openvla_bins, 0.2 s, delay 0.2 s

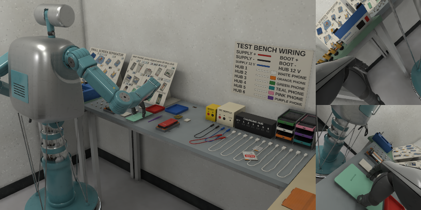R -111 52 1894, 2 94 35, -74 -23 63, 59, tips 15 12 125, 21 85 125, 4 86 125. L -785 87 2109, 1 93 36, -66 27 -70, 96, tips 15 12 123, 21 -106 124, 4 -106 125. Base. Camera 1543, -1 -93 -36

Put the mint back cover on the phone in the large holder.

128 120 125 128 128 128 113 128 128 128 128 127 128 128 128 128 128 128 128 128 128 128 255 128 128 128 128 128 128 128 128 128 128 128 128
